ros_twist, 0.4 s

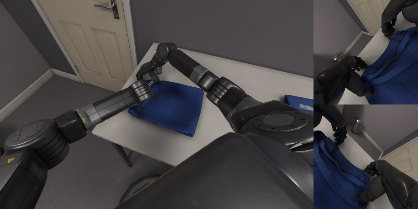R 556 -292 839, -4 -6 -100, 67 73 -7, 71, tips 15 4 124, 21 89 125, 4 89 125, -13 89 122, -28 91 109. L 450 -146 838, -7 -3 -100, -94 -34 7, 69, tips 15 -4 125, 21 -89 125, 4 -89 125, -13 -89 121, -27 -90 109. Base. Head -31 54. Camera 59 -40 1423, 49 -30 -82, -52 -85 1

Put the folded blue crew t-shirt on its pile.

right_twist: {linear: {x: -0.002, y: -0.001, z: 0.000}, angular: {x: 0.00, y: 0.00, z: 0.00}}
right_gripper: {position: 0.032}
right_thumb: {thumb_x: 0.002, thumb_y: 0.067, thumb_z: -0.008}
right_index: {index_x: 0.000, index_y: -0.038, index_z: -0.002}
right_middle: {middle_x: 0.000, middle_y: -0.028, middle_z: -0.002}
right_ring: {ring_x: 0.000, ring_y: -0.017, ring_z: 0.000}
right_little: {little_x: 0.000, little_y: -0.017, little_z: 0.001}
left_twist: {linear: {x: -0.004, y: -0.003, z: -0.001}, angular: {x: 0.00, y: -0.02, z: 0.00}}
left_gripper: {position: 0.031}
left_thumb: {thumb_x: 0.004, thumb_y: -0.062, thumb_z: -0.009}
left_index: {index_x: -0.001, index_y: 0.035, index_z: -0.002}
left_middle: {middle_x: 0.000, middle_y: 0.022, middle_z: -0.002}
left_ring: {ring_x: 0.000, ring_y: 0.013, ring_z: 0.000}
left_little: {little_x: 0.000, little_y: 0.012, little_z: 0.000}
cmd_vel: {linear: {x: 0.000, y: 0.000}, angular: {z: 0.000}}
head: {pan: 0.00, tilt: 0.00}
